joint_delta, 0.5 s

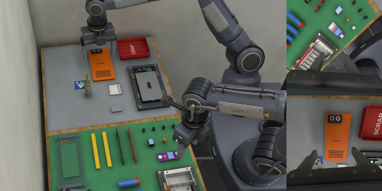R joints -6 40 -12 65 -13 75 74, 577 -270 72, 0 0 -100, -96 -28 0, 94. L joints -27 -2 -6 119 -20 72 -14, 311 178 121, 0 0 -100, -68 -73 0, 54. Torso joints 398. Base. Camera 512 827 1069, -7 -67 -74, -100 5 4

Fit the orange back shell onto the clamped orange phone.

R516507480535508452547500 B500500500
